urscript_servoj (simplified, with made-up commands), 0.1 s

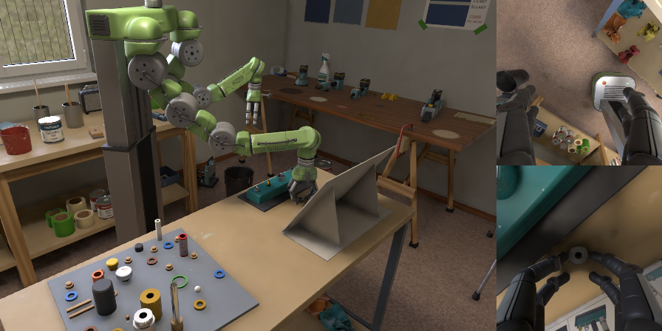R joints -11 37 5 55 139 120 134, 619 -92 21, 0 0 -100, 96 27 0, 30, tips 18 -23 147, 18 23 147, -18 23 147, -18 -23 146. L joints 38 -41 94 65 106 164 158, 346 401 167, 0 0 -100, 0 -100 0, 126, tips 18 74 147, 18 -74 147, -18 -74 147, -18 74 147. Torso joints 742. Base. Camera 597 -1323 751, -14 89 -44, 99 17 2
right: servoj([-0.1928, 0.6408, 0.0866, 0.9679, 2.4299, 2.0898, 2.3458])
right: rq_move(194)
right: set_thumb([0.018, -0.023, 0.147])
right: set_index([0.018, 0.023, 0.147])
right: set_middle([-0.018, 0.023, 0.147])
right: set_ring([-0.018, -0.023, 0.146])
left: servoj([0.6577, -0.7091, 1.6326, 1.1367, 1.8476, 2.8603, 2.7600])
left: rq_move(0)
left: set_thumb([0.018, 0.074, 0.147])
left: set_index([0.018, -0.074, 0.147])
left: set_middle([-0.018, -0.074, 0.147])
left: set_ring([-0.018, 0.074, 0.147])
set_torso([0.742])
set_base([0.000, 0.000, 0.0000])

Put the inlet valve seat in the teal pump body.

right: servoj([-0.1922, 0.6386, 0.0891, 0.9706, 2.4273, 2.0944, 2.3425])
right: rq_move(230)
right: set_thumb([0.018, -0.016, 0.146])
right: set_index([0.018, 0.016, 0.146])
right: set_middle([-0.018, 0.015, 0.146])
right: set_ring([-0.018, -0.016, 0.146])
set_base([0.000, 0.000, 0.0001])
